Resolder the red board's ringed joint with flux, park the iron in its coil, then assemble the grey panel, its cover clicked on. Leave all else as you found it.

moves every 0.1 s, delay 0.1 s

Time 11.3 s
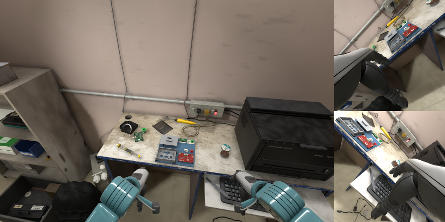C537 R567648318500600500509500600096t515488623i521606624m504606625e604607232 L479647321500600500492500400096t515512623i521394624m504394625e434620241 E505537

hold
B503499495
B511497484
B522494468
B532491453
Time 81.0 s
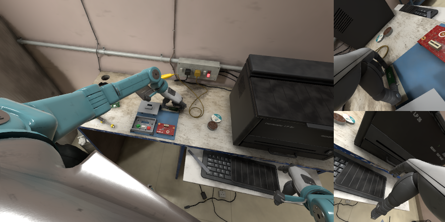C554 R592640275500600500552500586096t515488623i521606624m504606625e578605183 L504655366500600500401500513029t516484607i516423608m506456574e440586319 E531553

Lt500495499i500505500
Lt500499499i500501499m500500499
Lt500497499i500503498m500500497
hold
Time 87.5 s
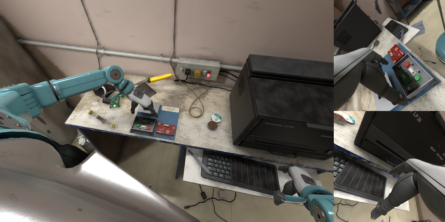C554 R592640276500600500552500586096t515488623i521606624m504606625e578605183 L471642350500600500402500519069t516511623i515397625m506456574e400575309 E531553

hold
L504500498t500494501i500501500
L510499496t500488501i500507500
L520499492t500484501i500510500
L529499487t500487500i500508499
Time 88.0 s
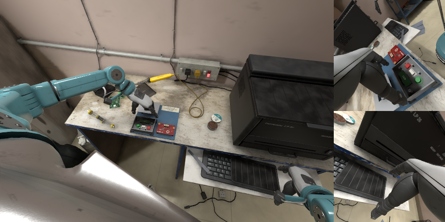C554 R592640276500600500552500586096t515488623i521606624m504606625e579605183 L472642349500600500402500519062t515506624i515402626m506456574e400576309 E531553

L536501484t500487500i500509499
L539502484t500486500i500512500
L536505485t500486500i500513500
L530507487t500489500i500513500
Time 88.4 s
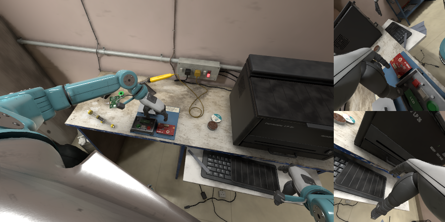C554 R592640276500600500552500586096t515488623i521606624m504606625e578605183 L488642343500600500402500519035t515487624i515417625m506456574e409582310 E531553

L519507491t500491500i500512500
L510505495t500501500i500502500e507502502
Lt500496499i500505499m500500497
Lt500499500i500503500m500500501
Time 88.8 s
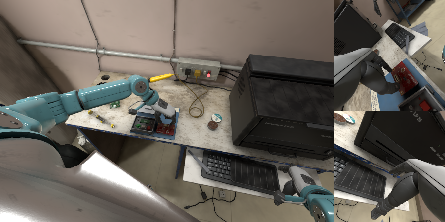C554 R592640276500600500552500586096t515488623i521606624m504606625e578605183 L495645339500600500402500519022t515479624i515428625m506456574e412584311 E531553

L500501500t500499500i500502500m500500501
Lt500496499i500505499m500500499
Lt500501500i499500500m500500501
L499499500t500497500i500503500m500500499
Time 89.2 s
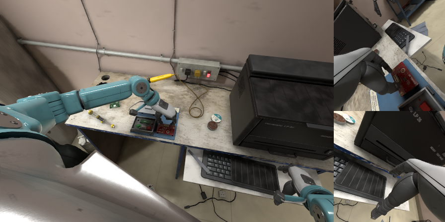C554 R596638274500600500552500585096t515488623i521606624m504606625e582603181 L500643339500600500402500520016t515475624i515433625m506457573e417582311 E531553

L499497500500502500500t500501501i500498501m500500501
L497495500499505501500t500496500i501504500m500500499
L495495500499509502500t500499500i500501500m500500501
L492496500499513502500t500495500i500505500
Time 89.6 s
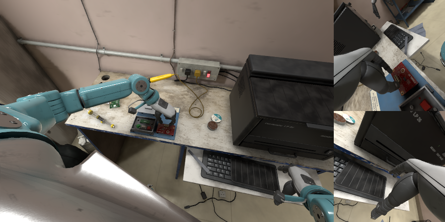C554 R596638274500600500552500585096t515488623i521606624m504606625e582603181 L499642338499600500403499525014t515474624i516433625m506457573e417582311 E531553

L491497500498516502500
L490498500498518503500t500496500i500504500
L490500500499518503500t500499500i500501500
L490500500499517503500t500497499i500504499m500500499
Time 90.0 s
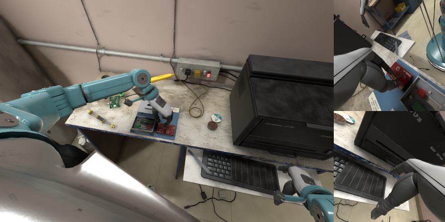C554 R596638274500600500552500585096t515488623i521606624m504606625e582603181 L495641338495600499413497550008t516470624i516437625m506457574e420580315 E531553

L490499500498517503500t500499500i500501500m499500500
L490500499498518503500i500502500
L490500499499518503500t500496499i501504499m500500498
L490500500499517503500t500499500i499500500m500500501
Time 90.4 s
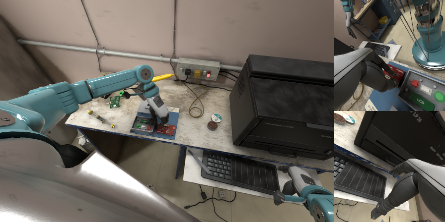C554 R596638274500600500552500585096t515488623i521606624m504606625e582603181 L490641338491600498429495570005t516468624i516440625m506457573e424579318 E531553

L490501500498517503500t500498500i500501500m500500501
L490501500498517503500t500496499i500504499m500500498
L490501499499518503500t499500500i500501500m500499500
L491502499499517503500i499497501m500500501
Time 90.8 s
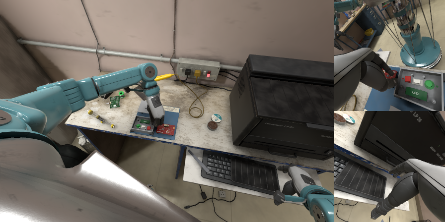C554 R592640276500600500552500586096t515488623i521606624m504606625e578605183 L481643339487599499448494585000t516465623i516443624m506457572e424580320 E531553

L492504500499514502500i499496501m500500502
L494505500499510502500
L496505500500506501500t500501501i500499500
hold
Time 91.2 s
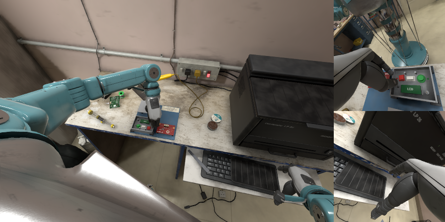C554 R592640276500600500552500586096t515488623i521606624m504606625e578605183 L478644339484599500462494592004t515467624i515439625m506457574e427580321 E531553

L500501500500501500500
hold
hold
L497502498
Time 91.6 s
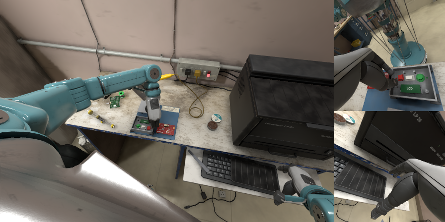C554 R596638274500600500552500585096t515488623i521606624m504606625e582603181 L483643338484599500464494593005t515468625i516439625m506456574e432578321 E531553

L494505497
L493507497
L494508497
L496509498
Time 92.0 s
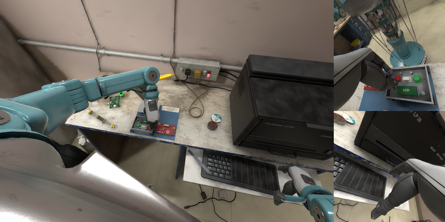C554 R596638274500600500552500585096t515488623i521606624m504606625e582603181 L481646337484599500464494593005t515468625i516439625m506456574e430579320 E531553

L498509499t500496500i500503500
L500507500t500494500i500505500
L500505500t500494500
L500503500t500498499i500502499
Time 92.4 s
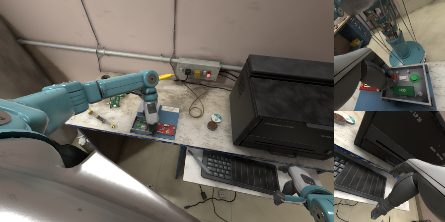C554 R596638274500600500552500585096t515488623i521606624m504606625e582603181 L480648337484599500464494593001t515465625i516441626m506456574e430580319 E531553

Lt501494498i501505498m500500498
Lt501492497i501506498m500500497
Lm500500497
L499503500m500500497
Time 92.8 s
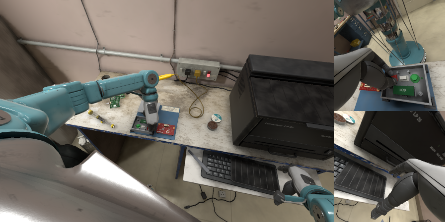C554 R596638274500600500552500585096t515488623i521606624m504606625e582603181 L480648337484599500464494593000t514464624i516442625m506456572e430580319 E531553

Lt502495498m500500497
L499502500
L499500500m500500497
L499497500
L500493500m500500497
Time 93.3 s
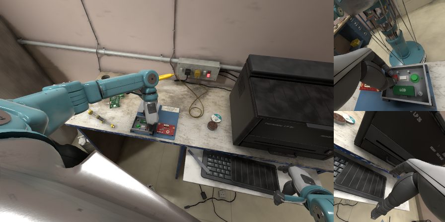C554 R596638274500600500552500585096t515488623i521606624m504606625e582603181 L480648337484599500464494593000t515463623i516444625m506456568e430580319 E531553

L500489500
L500486500t500498500i500502499m500500498
L500487500t500497500i500502499m500499498
L500491500t499501502i500500502m500500508
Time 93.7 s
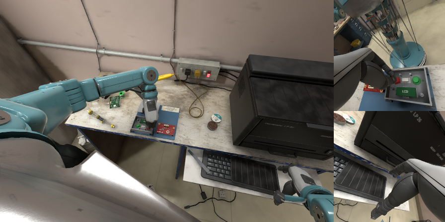C554 R596638274500600500552500585096t515488623i521606624m504606625e582603181 L480643337484599500464494593000t516460623i517447624m506456566e429579320 E531553

L500495500t500500502i500500502m500501509
Lt499498501i500503501
Lt500499500
Lt500494498i501508498m500500499
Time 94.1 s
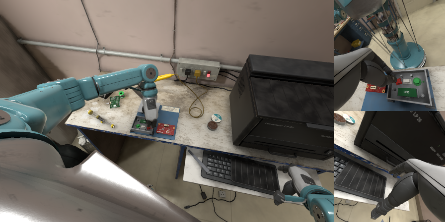C554 R596638274500600500552500585096t515488623i521606624m504606625e582603181 L480641337484599500464494593000t515460625i516447626m506457574e428578320 E531553

Lt501491497i502510497m500500497
Lt501494498i501505498
Lt501495499i501504499m500500498
L499502500500500498500t500499499i500500499
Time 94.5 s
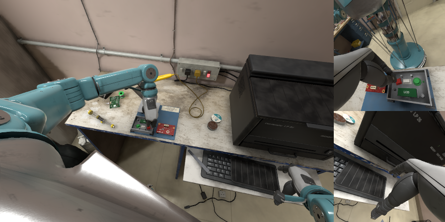C554 R596638274500600500552500585096t515488623i521606624m504606625e582603181 L480641337484599500464494593000t515459624i517449626m506457571e428578320 E531553

L499505500501500496500t500505499i499494500m500500502
L498507501501499493500t500508500i499490500m500500503
L498508501501499492500t500508500i499491500
L498509501502499492500t500504500i499495500
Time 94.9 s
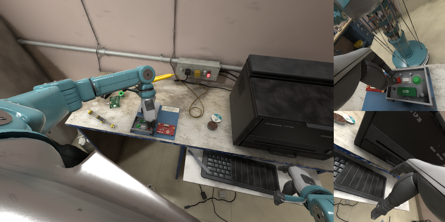C554 R596638274500600500552500585096t515488623i521606624m504606625e582603181 L480644337491600501463496593000t515465624i516442625m506457573e426578319 E531553

L498509500502499494500
L499509500501500496500
L500509500500500498500
L501508500
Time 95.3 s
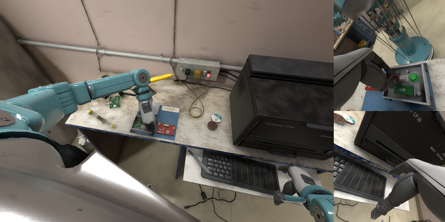C554 R596638274500600500552500585096t515488623i521606624m504606625e582603181 L479647337499600503462497593004t515467624i516439625m506457574e423579317 E531553

L500505500
Lt500501501
hold
Lt500502501
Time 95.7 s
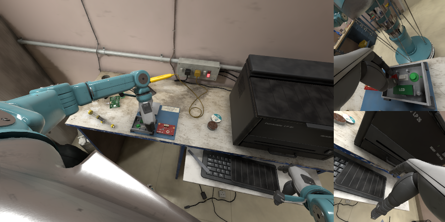C554 R596638274500600500552500585096t515488623i521606624m504606625e582603181 L480648337499600502462498593003t515466624i516440625m506457574e423580317 E531553

Li500498501
hold
L499503500
L499501500t499503500i499497500
L499500500
L499500499i499496500
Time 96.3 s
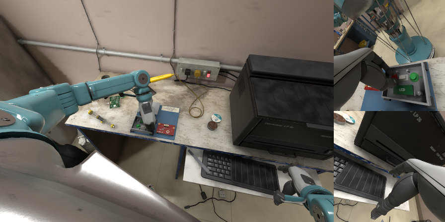C554 R596638274500600500552500585096t515488623i521606624m504606625e582603181 L480648337499600503462497593004t516467624i516440625m506457574e423580317 E531553

L499501498i499496501
L499502499
L499504499t499502501
hold
L499505499
hold
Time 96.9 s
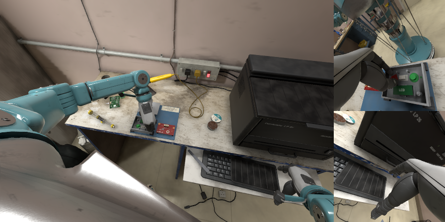C554 R596638274500600500552500585096t515488623i521606624m504606625e582603181 L479648337499600503462497592004t515467624i516440625m506457574e423580317 E531553

hold
L499501499i499496501
L499498499t499504500i499495501
L500496499500496501500i499494501
L500496499500492500500t499504500
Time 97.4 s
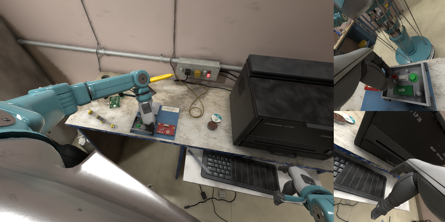C554 R592640276500600500552500586096t515488623i521606624m504606625e578605183 L475649337499600503461497592006t515468625i515438626m506457574e418581316 E531553

L501498500500490500500t499502500
L501500500500489500500t500499500
L501502500500492500500t501498500i500498500
L500505500500496500500i500501500
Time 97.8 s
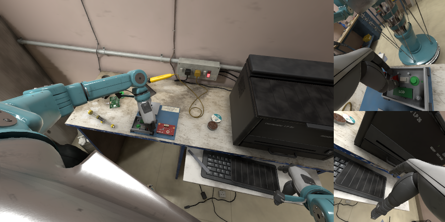C554 R596638274500600500552500585096t515488623i521606624m504606625e582603181 L480647337498600502449497586010t514471625i515435626m506457574e419579315 E531553

L500506500i500502500
L501506500t500499500
Li500501500
hold
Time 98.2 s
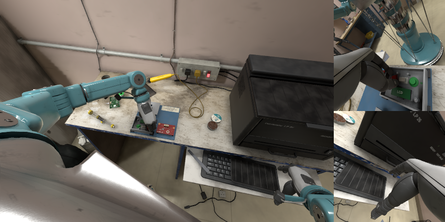C554 R596638274500600500552500585096t515488623i521606624m504606625e582603181 L480648337498600502447498585007t515469625i515438626m506457574e420580315 E531553

hold
L499503500i500499500
L499501500t500497500i500504500
Lt500494500i501506500
hold
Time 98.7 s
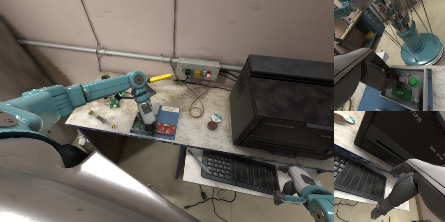C554 R596638274500600500552500585096t515488623i521606624m504606625e582603181 L480648336498600502447498585004t515467625i516440626m506457574e420580315 E531553

Lt500500499i501507500
Lt501496499i501504499
Lt501492497i501506497m500500497
Lt501492498
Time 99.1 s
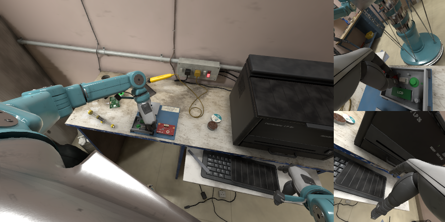C554 R596638274500600500552500585096t515488623i521606624m504606625e582603181 L480648337498600502447497585001t515466625i516444627m506457574e420580315 E531553

Lt501494498m500500497
Lm500500497
L500502500m500500497
L500503500
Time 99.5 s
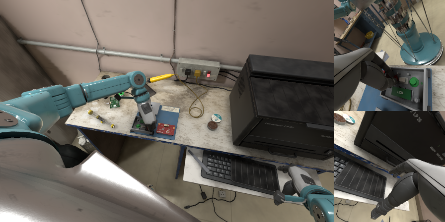C554 R596638274500600500552500585096t515488623i521606624m504606625e582603181 L480648337498600502447497585000t515464624i517446624m506456570e420580315 E531553

Li500502500m500500497
L500504500
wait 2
L500503500t501496499
L500501500t500499500i500501500
L500499500t500501500i500499500
L500496501t500501500i500498500
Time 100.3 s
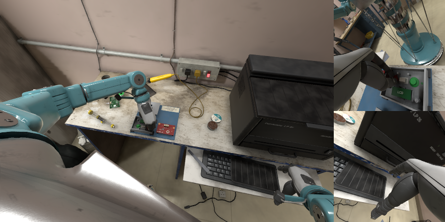C554 R596638274500600500552500585096t515488623i521606624m504606625e582603181 L480648337498600502447497585000t514465624i516445625m506456566e420580315 E531553

L502491502t500502500i500497500
L504486503t500503500i499495500m500500501
L506486504i499495500m500500502
L507489505t501501500i499496500
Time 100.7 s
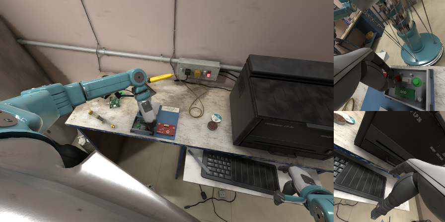C554 R596638274500600500552500585096t515488623i521606624m504606625e582603181 L481644337498600502447497585004t514468624i516441625m506456567e420578316 E531553

L506493504m500500502
Lt501500500m500500502
Li500499500m500500502
Lm500500502
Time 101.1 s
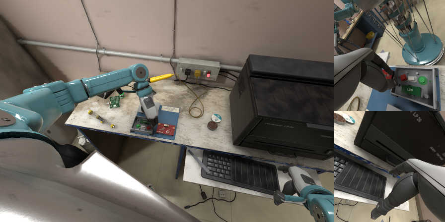C554 R592640276500600500552500586096t515488623i521606624m504606625e578605183 L478643339498600502446497584006t515468624i515438625m507456570e417580317 E531553

Lm500500502
L499502499m500500502
L496505498500500499500m500500502
L493507497500500498500m500500502
L491509496499499497500m500500502
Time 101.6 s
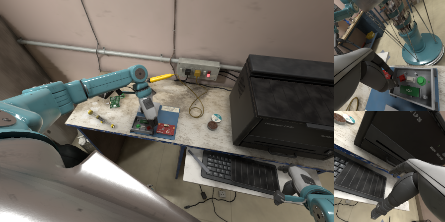C554 R596638274500600500552500585096t515488623i521606624m504606625e582603181 L482643338499600502447498585006t515468624i515438625m507456572e420578316 E531553

L492509497
L495508498
L499507499
L500507499
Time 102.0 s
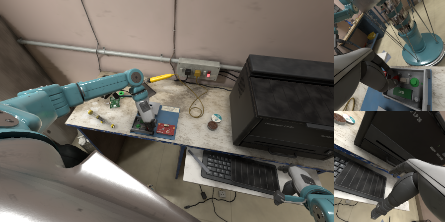C554 R596638274500600500552500585096t515488623i521606624m504606625e582603181 L479646337501600501446500584006t515468624i515438625m507456574e418579314 E531553

L500506500
L500505500
L500503500
hold
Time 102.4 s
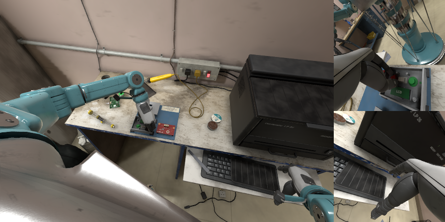C554 R596638274500600500552500585096t515488623i521606624m504606625e582603181 L479648337501600501446500584006t515468624i516438625m507456574e419580314 E531553

hold
Lt500497500i500504500
hold
L500502500500500500500t500497500i501504500
Lt500501500i501505500
Li501505500
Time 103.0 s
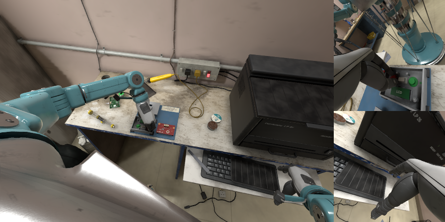C554 R596638274500600500552500585096t515488623i521606624m504606625e582603181 L479648337502600501446500584003t515466624i516441625m507456574e419580314 E531553

Li501506500
Lt500499500i500502499
Lt500494499i500505498m500500498
L499502501500500500500m500500497
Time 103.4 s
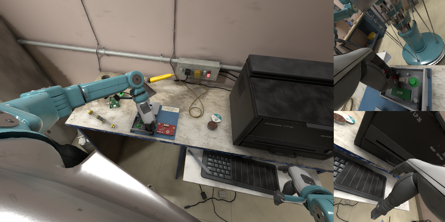C554 R596638274500600500552500585096t515488623i521606624m504606625e581603181 L480648337502600501446500584003t515468624i516443626m507456574e419580314 E531553

L499502501498500499500i501506498m500500497
L499502501497500498500m500500497
L499502501497500498500m500500497
Lt501496499m500500497
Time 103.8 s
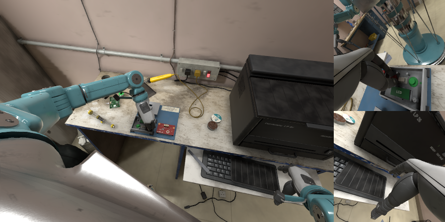C554 R596638274500600500552500585096t515488623i521606624m504606625e582603181 L479648337504600498446504584001t515466624i516444625m507456570e420580314 E531553

hold
Lm500500498
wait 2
L500501500
L499500500
L499498500
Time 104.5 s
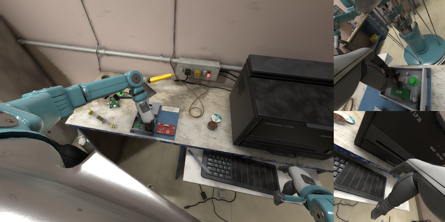C554 R596638274500600500552500585096t515488623i521606624m504606625e582603181 L479648337504600497446504584000t515465624i516444625m507456567e420581314 E531553

L500497500
L500495500m500500499
L500493500
L500491500t500499500i500501500
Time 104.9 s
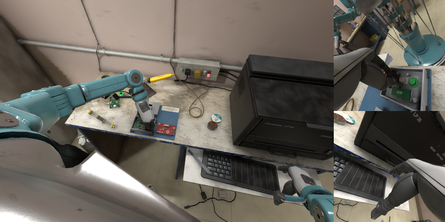C554 R596638274500600500552500585096t515488623i521606624m504606625e582603181 L479647337504600497446505584000t516463623i517448624m507456567e419580314 E531553

L500491500
L500491501t500499501i500500501m499500508
L500493501t499498501
L500496500t499497501i500501501
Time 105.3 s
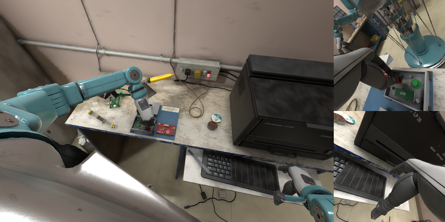C554 R596638274500600500552500585096t515488623i521606624m504606625e582603181 L479643337504600497446505584000t516462624i517448624m507456568e418579315 E531553

Lt500496500
Lt500498499
Lt501493498i501507498m500500498
Lt501495498i501506498m500500497
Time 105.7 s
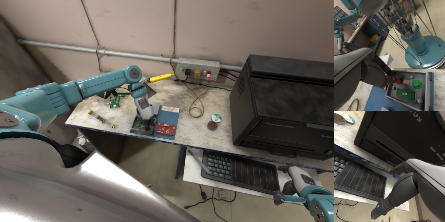C554 R596638274500600500552500585096t515488623i521606624m504606625e582603181 L479642337504600497446505584000t515460624i517448626m506456574e417578315 E531553

L500500500500499500500
L500500500500492500500t500498499i500501499
L500500500499483500500t500502500i499494501m500500502
L499500500499472501500t500506500i498489501m500500503
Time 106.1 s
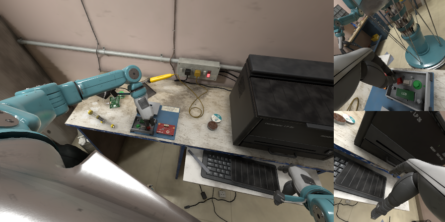C554 R592640276500600500552500586096t515488623i521606624m504606625e578605183 L475644338504600498442504581000t515461625i517451625m506456571e412580314 E531553

L500500500498464501500t500506500i498488501
L500500500498459501500
L500500500498458501500t500502500
L499499500499458501500
